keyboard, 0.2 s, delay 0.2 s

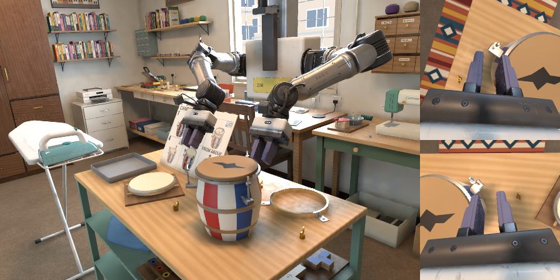R -79 282 923, -41 76 -50, -76 1 65, 22. L 115 283 761, -41 77 -49, -76 0 64, 22. Base. Camera 536, -2 29 96, 100 7 0

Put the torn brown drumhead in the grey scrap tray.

R> d1 f6 L> d1 f6
